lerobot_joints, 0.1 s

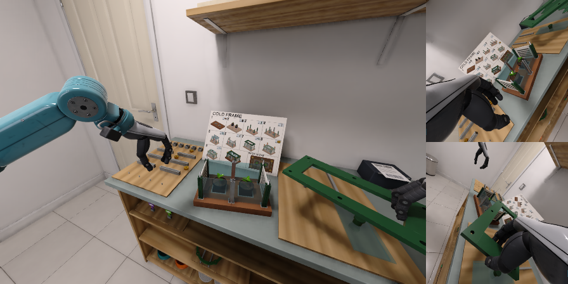R joints 78 61 -36 99 102 -85 -21, 520 -291 1021, 1 11 -99, 55 83 10, 31, tips 14 24 124, 23 70 125, 6 70 125. L joints 104 77 -61 123 89 -83 29, 467 312 1052, 1 0 -100, -96 29 -1, 33, tips 16 -22 125, 24 -70 125, 6 -71 125. Torso joints 205. Base. Head 21 26. Camera 197 32 1290, 84 32 -43, 36 -93 0
{"right_j1.pos": 77.8, "right_j2.pos": 60.8, "right_j3.pos": -35.5, "right_j4.pos": 98.5, "right_j5.pos": 101.6, "right_j6.pos": -85.2, "right_j7.pos": -21.4, "right_grip.pos": 32, "right_thumb_x.pos": 14.4, "right_thumb_y.pos": 23.6, "right_thumb_z.pos": 124.2, "right_index_x.pos": 22.8, "right_index_y.pos": 69.5, "right_index_z.pos": 125.3, "right_middle_x.pos": 5.9, "right_middle_y.pos": 69.6, "right_middle_z.pos": 125.5, "left_j1.pos": 104.4, "left_j2.pos": 77.2, "left_j3.pos": -60.8, "left_j4.pos": 122.6, "left_j5.pos": 88.9, "left_j6.pos": -83.0, "left_j7.pos": 29.4, "left_grip.pos": 35, "left_thumb_x.pos": 15.6, "left_thumb_y.pos": -22.3, "left_thumb_z.pos": 124.5, "left_index_x.pos": 24.4, "left_index_y.pos": -70.4, "left_index_z.pos": 125.4, "left_middle_x.pos": 6.5, "left_middle_y.pos": -70.8, "left_middle_z.pos": 125.1, "t1.pos": 205.2, "forward.pos": 0.0, "left.pos": 0.0, "turn_left.pos": 0.0, "pan.pos": 21.1, "tilt.pos": 25.9}

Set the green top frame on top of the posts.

{"right_j1.pos": 77.6, "right_j2.pos": 61.0, "right_j3.pos": -35.3, "right_j4.pos": 98.6, "right_j5.pos": 101.8, "right_j6.pos": -85.0, "right_j7.pos": -21.5, "right_grip.pos": 17, "right_thumb_x.pos": 16.9, "right_thumb_y.pos": 50.7, "right_thumb_z.pos": 115.5, "right_index_x.pos": 21.4, "right_index_y.pos": 53.9, "right_index_z.pos": 120.5, "right_middle_x.pos": 5.7, "right_middle_y.pos": 54.1, "right_middle_z.pos": 119.5, "left_j1.pos": 104.4, "left_j2.pos": 77.3, "left_j3.pos": -60.7, "left_j4.pos": 122.8, "left_j5.pos": 89.0, "left_j6.pos": -83.0, "left_j7.pos": 29.5, "left_grip.pos": 35, "left_thumb_x.pos": 15.6, "left_thumb_y.pos": -21.7, "left_thumb_z.pos": 124.6, "left_index_x.pos": 24.4, "left_index_y.pos": -70.6, "left_index_z.pos": 125.4, "left_middle_x.pos": 6.4, "left_middle_y.pos": -71.7, "left_middle_z.pos": 125.5, "t1.pos": 205.2, "forward.pos": 28.9, "left.pos": 45.4, "turn_left.pos": -3.2, "pan.pos": 21.1, "tilt.pos": 25.9}
